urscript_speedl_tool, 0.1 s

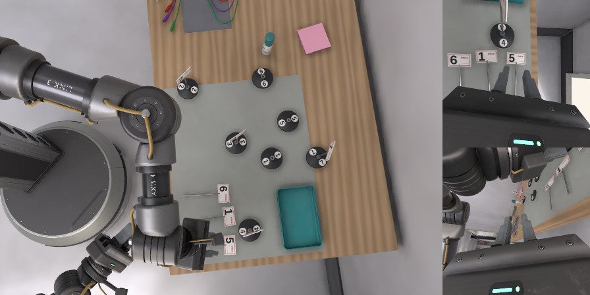R -185 903 -38, 70 10 70, 25 89 -37, 22. L -19 979 -93, 48 87 -11, -14 -5 -99, 29. Camera 1037, 0 99 15, 100 0 0

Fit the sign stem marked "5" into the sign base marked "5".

speedl(in_tool([0.000, 0.000, 0.000, 0.00, 0.00, 0.00]), a=5) # right
rq_move(204) # right
speedl(in_tool([-0.048, 0.031, -0.028, 0.39, -0.25, -0.40]), a=5) # left
rq_move(194) # left
